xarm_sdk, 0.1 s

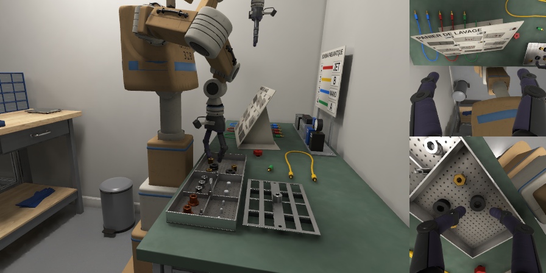R 243 -279 932, 0 0 -100, -70 71 0, 38, tips 0 -28 146, 0 27 147. L 374 166 1357, 0 0 -100, 0 -100 0, 126, tips 0 75 146, 0 -74 147. Base. Camera 340 -1101 1218, -15 96 -25, 99 16 1
right.set_servo_cartesian([242.6, -278.6, 932.4, -179.8, 0.1, -135.4])
right.set_gripper_position(259)
right.move_thumb(0.0, -27.8, 145.6)
right.move_index(0.0, 27.2, 146.7)
left.set_servo_cartesian([373.8, 166.0, 1357.1, -179.9, 0.1, 0.0])
left.set_gripper_position(850)
left.move_thumb(0.0, 74.6, 146.0)
left.move_index(0.0, -74.1, 146.5)
base.move(0.0, 0.0, 0.0)

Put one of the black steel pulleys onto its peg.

right.set_servo_cartesian([242.6, -278.6, 925.0, -179.8, 0.1, -135.4])
right.set_gripper_position(257)
right.move_thumb(0.0, -27.9, 145.6)
right.move_index(0.0, 27.1, 146.6)
left.set_servo_cartesian([374.1, 166.5, 1356.7, -180.0, 0.1, 0.0])
base.move(0.1, 0.0, 0.0)
